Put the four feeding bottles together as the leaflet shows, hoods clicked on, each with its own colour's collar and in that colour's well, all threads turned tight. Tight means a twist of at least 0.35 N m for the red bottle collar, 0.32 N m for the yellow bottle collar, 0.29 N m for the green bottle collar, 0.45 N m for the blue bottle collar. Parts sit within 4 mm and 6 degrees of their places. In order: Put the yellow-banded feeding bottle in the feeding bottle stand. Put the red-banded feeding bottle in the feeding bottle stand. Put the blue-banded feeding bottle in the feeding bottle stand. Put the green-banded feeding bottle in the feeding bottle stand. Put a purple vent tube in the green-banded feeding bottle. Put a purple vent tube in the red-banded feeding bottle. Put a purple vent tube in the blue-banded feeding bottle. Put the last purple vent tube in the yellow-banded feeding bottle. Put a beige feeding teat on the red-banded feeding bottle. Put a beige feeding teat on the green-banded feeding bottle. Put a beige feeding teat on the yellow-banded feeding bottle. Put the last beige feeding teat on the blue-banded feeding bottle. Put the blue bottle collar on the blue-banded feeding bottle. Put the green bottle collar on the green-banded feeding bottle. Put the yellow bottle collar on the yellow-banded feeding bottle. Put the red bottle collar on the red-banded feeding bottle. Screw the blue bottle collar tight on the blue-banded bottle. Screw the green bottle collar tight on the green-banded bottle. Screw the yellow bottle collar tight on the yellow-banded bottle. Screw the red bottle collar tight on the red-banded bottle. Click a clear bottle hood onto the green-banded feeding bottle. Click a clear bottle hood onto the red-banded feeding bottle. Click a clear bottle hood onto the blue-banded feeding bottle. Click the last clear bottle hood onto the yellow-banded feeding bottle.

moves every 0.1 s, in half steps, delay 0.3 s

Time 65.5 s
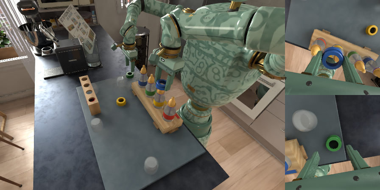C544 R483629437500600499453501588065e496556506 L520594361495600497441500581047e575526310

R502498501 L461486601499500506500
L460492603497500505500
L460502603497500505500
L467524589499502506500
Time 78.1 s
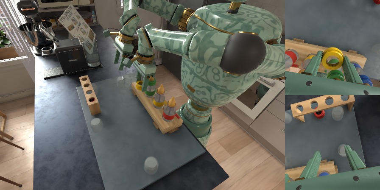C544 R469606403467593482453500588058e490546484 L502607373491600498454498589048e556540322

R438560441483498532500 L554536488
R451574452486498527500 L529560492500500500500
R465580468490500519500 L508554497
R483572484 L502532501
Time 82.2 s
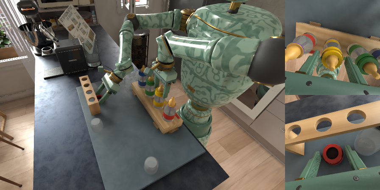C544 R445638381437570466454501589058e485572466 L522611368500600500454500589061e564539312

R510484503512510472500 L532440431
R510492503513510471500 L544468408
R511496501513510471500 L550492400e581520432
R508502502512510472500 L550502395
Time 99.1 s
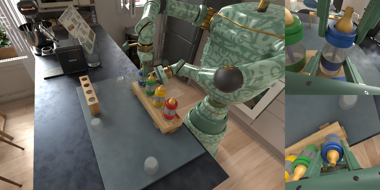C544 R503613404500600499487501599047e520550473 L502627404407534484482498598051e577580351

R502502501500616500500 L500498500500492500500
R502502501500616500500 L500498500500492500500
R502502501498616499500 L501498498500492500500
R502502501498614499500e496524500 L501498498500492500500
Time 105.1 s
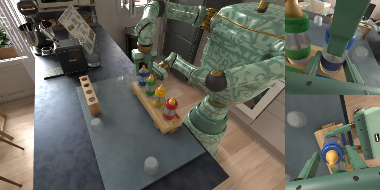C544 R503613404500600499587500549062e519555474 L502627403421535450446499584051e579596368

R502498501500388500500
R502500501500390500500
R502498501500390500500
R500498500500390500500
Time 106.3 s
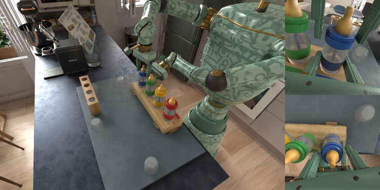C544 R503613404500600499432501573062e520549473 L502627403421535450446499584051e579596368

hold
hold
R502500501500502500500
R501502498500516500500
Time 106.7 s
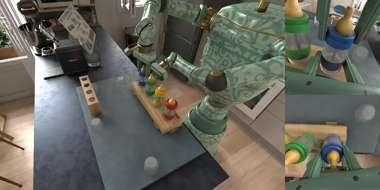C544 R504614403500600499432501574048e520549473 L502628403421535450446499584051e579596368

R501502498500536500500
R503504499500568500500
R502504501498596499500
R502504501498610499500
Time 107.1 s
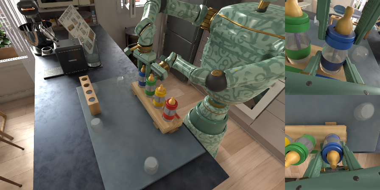C544 R504614404500600500438500579048e520549473 L502628403421535450446499584051e579596368

R502504501500616500500e495522504
R503502499500616500500
R503502499499616502500
R503502499499614502500
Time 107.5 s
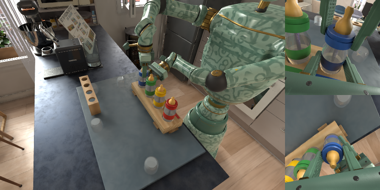C544 R503614404500600500501500600048e520550473 L502628403421535450446499584051e579596368

R503502499499614502500
R501502498498614499500
R501502498497614501500
R503502499499614502500
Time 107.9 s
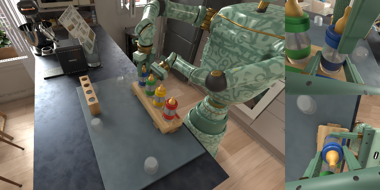C544 R504614404500600500574500568048e519554473 L502628403421535450446498584051e579596368

R503502499499616502500
R503502499500616500500
R503502499500614500500
R503502499500614500500
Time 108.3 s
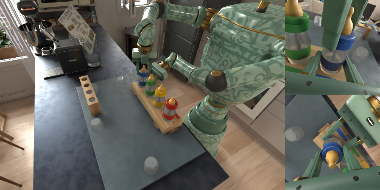C544 R503614404500600499600500492048e519556474 L502628403421535450446498584051e579596368

R503502499500616500500
R503502499500614500500e498526499
R503502499500616500500
R503502499500614500500
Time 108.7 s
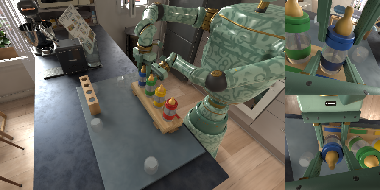C544 R503614404500600499563499422048e519560474 L502628403421535450446498584051e579596368

R503502499500614500500
R503502499500614500500
R504502497501614498500
R504500497501616498500
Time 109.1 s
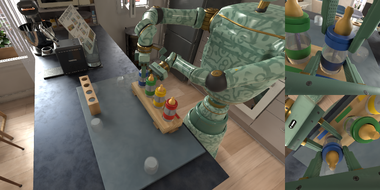C544 R503614404500600499485499401048e518564474 L502628403421535450446498584051e579596368

R505500498501616498500
R505500498500616500500
R505502498501614498500e503532495
R505500498499614497500
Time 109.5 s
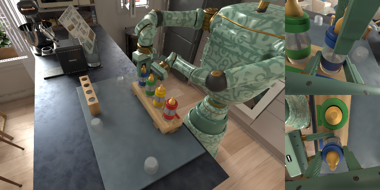C544 R503614404500600499418499443048e518568473 L502627403421536450446498584051e579596368

R505500498499614497500
R505500498498614499500
R505500498499610497500
R505500498499588497500e506534489
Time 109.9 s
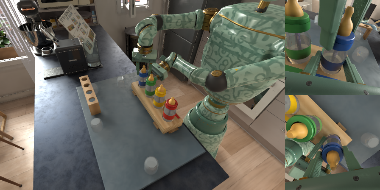C544 R503614404499600500402499522048e519574472 L502627403421535450446498584051e579596368

R504500497499560497500
R505500498498534499500
hold
R506502497499508497500
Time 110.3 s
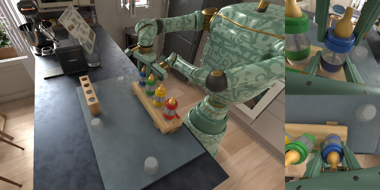C544 R503614404500600499436500577048e519579471 L502627403420535451447498585050e579595367

hold
hold
R505502498499506497521 L501498503497496501514
hold
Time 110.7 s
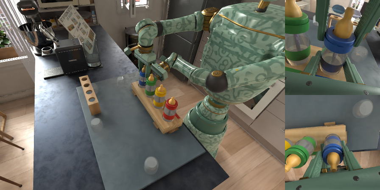C544 R503614404499600500442500582047e520582470 L502627403420535452448498585050e579595367

hold
L503500499
R500498500498494499500 L506500501
R500498500500456500500 L521500511500498500500
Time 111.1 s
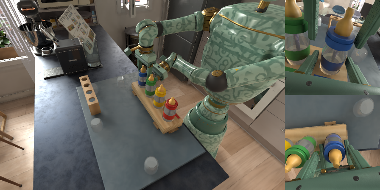C544 R504614404500600500443500583068e520582470 L502627404420535451447498585064e579595368

R500498500500414500500e494468511 L535500523
R502498501500392500500 L548500525500502500500
R502498501498388499500 L552498518500508500500
R502498501498388499500 L543500486500516500500e516532443
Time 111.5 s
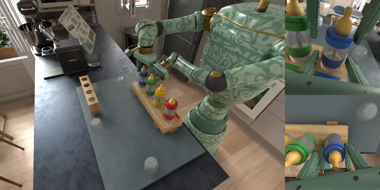C544 R503614403500600500428500570068e520581470 L504627405421535450446498584064e580597368

R500498500500386500500 L533502458500524500500e514514408
R500498500500386500500 L528502442500528500500e511488388
R500498500500388500500 L526500441499530502500e510468388
R499498502500388500500 L528500442500530500500e516458391
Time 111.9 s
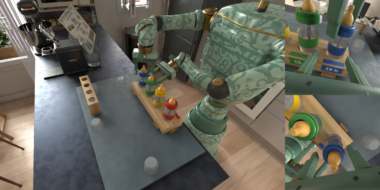C544 R504614404500600499400500495068e519575472 L514627406417535456453498588064e582603364

R500498500500386500500 L525500443500528500500e521450398
R500498500498386499500 L512498450500522500500
R502500501498388499500 L496500460498516499500
R499500502500388500500 L475500474498510499500
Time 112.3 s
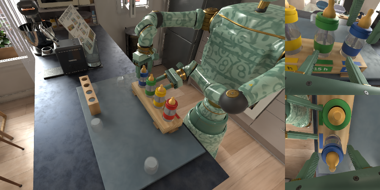C544 R503614404500600500435500424068e518569473 L519627394409534475473498596064e585598341

R499498502499388502500 L463500485
R500498500500386500500 L462498491e488480505
R501498503500386500500 L469498495e489482508
R502498501500386500500 L479498496
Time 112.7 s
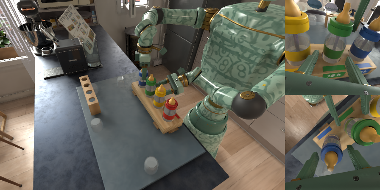C544 R503614403500600500511500401068e518564474 L517627387407534484483499599064e588589329

R502498501498388499500 L489498499500500500475
R502498501498386499500
R499498502500388500500 L500498500
R500498500500386500500
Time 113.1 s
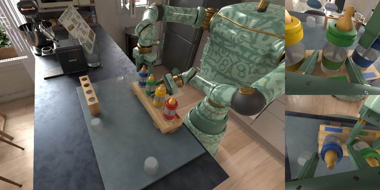C544 R504614403500600499580500440068e519560474 L511627386407534484483499598064e586586330

R504498493500392500500
R518496464500420500500
R534494434500454500500
R542492414500470500500
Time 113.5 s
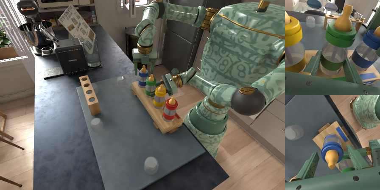C544 R504614403500600499598500518068e519557474 L511627386407534484483499598050e586586330

R541492417500468500500
R528496447499444502500
R512498481497418501500
R500498500498404499500 L499498502500500500500
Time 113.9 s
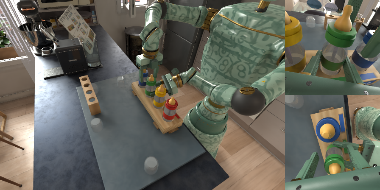C544 R510613390501600500586500551068e520554463 L511627386407534484483499598050e586586330

R498498504500400500500
R500500500500400500500
R502500501500402500500
R500498500500402500500
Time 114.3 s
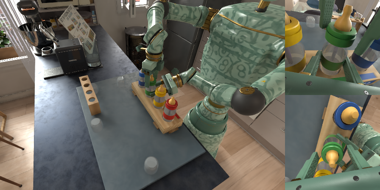C544 R512613385500600499543501590068e522552457 L511627386407534484483499598050e586586330

R502498501502400501500 L500500500
R500500500502400501500
R500498500500408500500
R500498500500440500500
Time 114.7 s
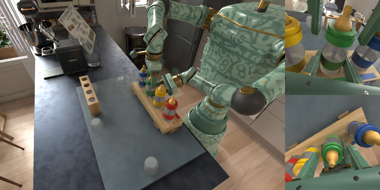C544 R512613385500600499473501596068e522550457 L511627386407534484483499598050e586586330

hold
R502500501
hold
hold
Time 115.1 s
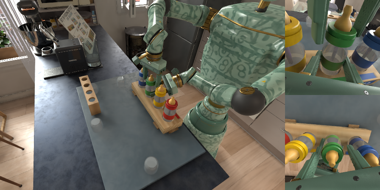C544 R512613385500600499428501569068e523548456 L511627386407534484483499598050e586586330

hold
R502498501501500498467
hold
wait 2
R500500500500502500500
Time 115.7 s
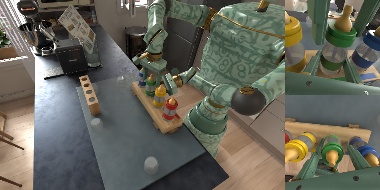C544 R513613385500600499428501569067e523548456 L511627386407534484483499598050e586586330

R500502500500516500500
R500504500500536500500
R500504500500568500500e496514503
R500504500500596500500
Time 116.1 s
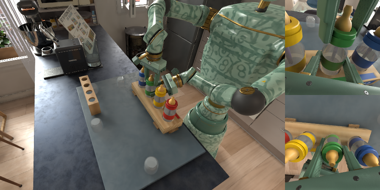C544 R513613385501600500429501570048e523548456 L511627386407534484483499599050e586586330

R500504500500612500500 L500498500500496500500
R500504500500616500500 L500498500500494500500
R502504501498616499500 L501498498500492500500
R502504501499616502500 L501498498500492500500
